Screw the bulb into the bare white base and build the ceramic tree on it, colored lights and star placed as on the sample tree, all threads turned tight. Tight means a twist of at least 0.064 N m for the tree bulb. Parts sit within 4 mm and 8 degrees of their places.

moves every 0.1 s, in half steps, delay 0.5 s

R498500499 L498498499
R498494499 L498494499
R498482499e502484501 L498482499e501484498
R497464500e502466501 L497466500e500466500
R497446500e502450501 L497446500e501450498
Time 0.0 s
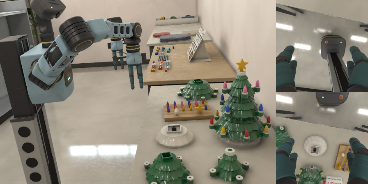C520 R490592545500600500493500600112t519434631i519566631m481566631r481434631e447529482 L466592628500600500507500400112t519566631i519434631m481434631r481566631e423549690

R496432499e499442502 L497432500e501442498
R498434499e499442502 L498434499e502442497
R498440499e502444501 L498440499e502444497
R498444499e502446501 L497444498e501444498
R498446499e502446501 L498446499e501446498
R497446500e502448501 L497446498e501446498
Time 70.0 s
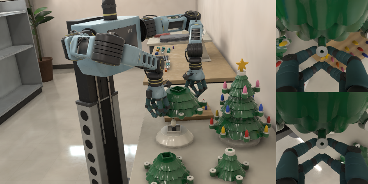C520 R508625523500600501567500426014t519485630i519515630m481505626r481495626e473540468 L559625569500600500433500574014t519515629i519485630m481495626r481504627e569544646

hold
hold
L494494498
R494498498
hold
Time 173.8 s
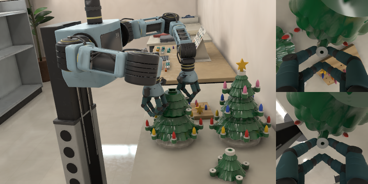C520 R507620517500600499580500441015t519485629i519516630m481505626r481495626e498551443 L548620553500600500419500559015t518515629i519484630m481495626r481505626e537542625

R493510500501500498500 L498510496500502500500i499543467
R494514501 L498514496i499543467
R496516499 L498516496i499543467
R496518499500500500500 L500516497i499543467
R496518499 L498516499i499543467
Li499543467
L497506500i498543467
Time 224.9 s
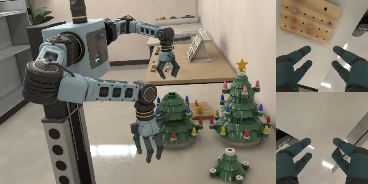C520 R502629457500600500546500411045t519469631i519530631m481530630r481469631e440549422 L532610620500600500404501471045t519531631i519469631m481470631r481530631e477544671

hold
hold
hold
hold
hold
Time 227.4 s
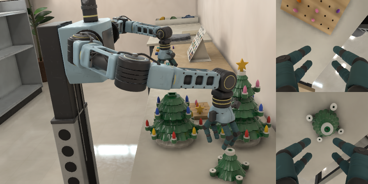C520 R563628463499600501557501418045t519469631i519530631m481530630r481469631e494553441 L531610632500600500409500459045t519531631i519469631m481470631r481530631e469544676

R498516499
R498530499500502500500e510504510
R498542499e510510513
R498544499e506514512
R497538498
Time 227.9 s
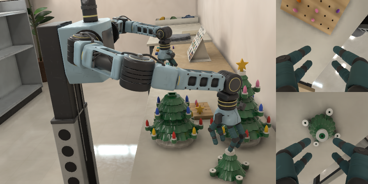C520 R566629463500600500557500418045t519469631i519530631m481530630r481469631e494554442 L531610632500600500409500459045t519531631i519469631m481470631r481530631e469544676

R498530499
hold
hold
hold
hold
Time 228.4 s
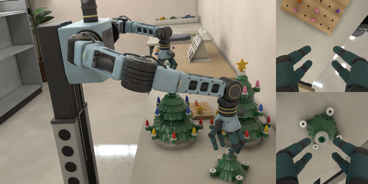C520 R566635463500600500556500417045t519469631i519530631m481530630r481469631e495555443 L531610632500600500409500459045t519531631i519469631m481470631r481530631e469544676

hold
Rt500512500i500488500m500489500r500511500
hold
Rt500511500i500489500m500489500r500511500
Rt499500500i500495500m500496500r500504500
Rt500499500i500501500m500496501r500504501
Rt500506498i500492498m500495499r500505499
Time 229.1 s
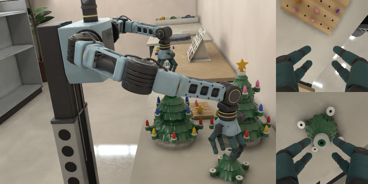C520 R566638463500600500556500417045t519469631i519530631m481530630r481469631e496557444 L531610632500600500409500459045t519531631i519469631m481470631r481530631e469544676

Rt500516494i500480492m500483493r500517493
Rt500523491i500469486m500474487r500526487
R497494500t500523491i500467484m500476487r500524487
R497484500m500484492r500516492
R494466511t500521492i500468485m500487493r500514493
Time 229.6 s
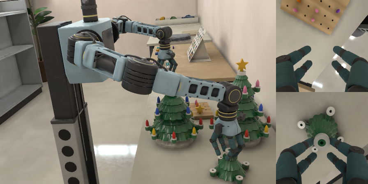C520 R566638463500600500556500417029t518477632i519522632m481518631r481481631e496557444 L531610632500600500409500459045t519531631i519469631m481470631r481530631e469544676

R489446527t500519493i500470486m500488494r500512494
R485430546t500518493i500471487m500490494r500510494
R479420564500502500500t500517494i500473489m500491496r500509496
R476416575t500516494i500474489m500492496r500508496
R475416582500502500500i500475490m500493497r500507497
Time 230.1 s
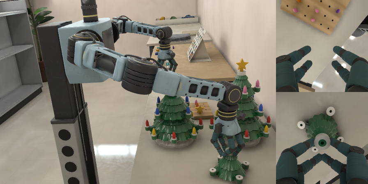C520 R566637463500600500556500417024t518481631i519521631m481505626r481494626e496557444 L531610632500600500409500459045t519531631i519469631m481470631r481530631e469544676

R474416583500502500500t500515495i500476490m500494497
R473416585r500506497
R473416585502502501500t500514495i500477491
R473416585502502501500m500495497r500505497
R473414585502504501500
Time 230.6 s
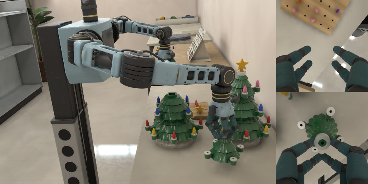C520 R562624473501600500556499417025t518481631i519521631m481505626r481494626e495552442 L531610632500600500409500459045t519531631i519469631m481470631r481530631e469544676

R473416585m500495498r500505498
R473416585m500495497r500506497
R473416585500502500500t500515495i499476490m500494497
R472420587e530462540
R472428592500504500500e532462547
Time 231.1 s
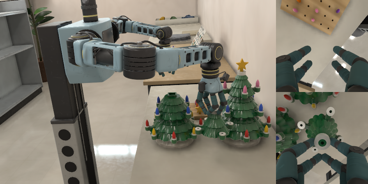C520 R558608490501600500554499416025t518480631i519521631m481506626r481494627e496546443 L531610632500600500409500459045t519531631i519469631m481470631r481530631e469544676

R469436597
R468442601
R467448603502502501500
R467454606502504501500
R466464607
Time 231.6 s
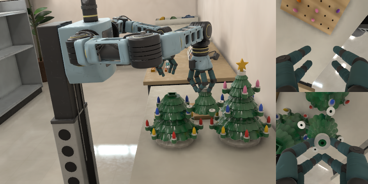C520 R553591507501600500553499415025t518480631i519521631m481506626r481494626e501540448 L531610632500600500409500459045t519531631i519469631m481470631r481530631e469544676

R466474610500504500500
R465482612
R464488613501504498500
R465492604
R469492590
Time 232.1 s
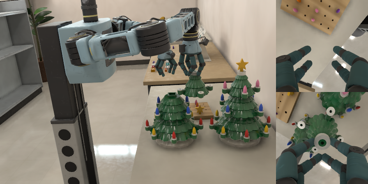C520 R547581527500600500551500414025t518480631i519521631m481506626r481494626e508534460 L531610632500600500409500459045t519531631i519469631m481470631r481530631e469544676

R476494565
R485494536
hold
hold
hold
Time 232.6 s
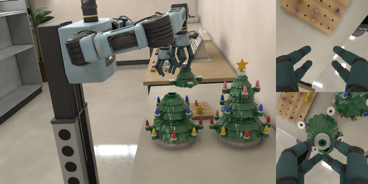C520 R541578549500600499549499413025t518480631i519521631m481506626r481494626e513531477 L531610633500600500409500459045t519531631i519469631m481470631r481530631e469544676

hold
hold
B498500495
B492498481
B484496464
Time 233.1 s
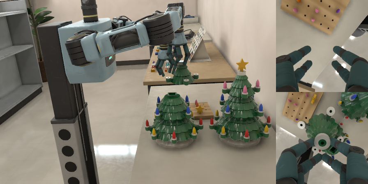C520 R539578556500600500549499413025t518480631i519521631m481506626r481494626e514530484 L531610632500600500409500459045t519531631i519469631m481470631r481530631e469544676

R492496494 B477496450
B475496444
B476495447
Rt500514495i499476490 B481496459
Ri499476490 B489498476
Ri499476490
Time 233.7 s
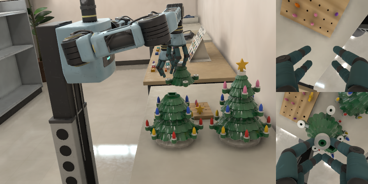C520 R536578550500600499544499410025t518480631i519521631m481506626r481494626e507530479 L533611627500600500407500464045t519531631i519469631m481470631r481530631e472544673

Ri499476490
Ri499476490
Ri499475490
Ri499475490
Ri498475490
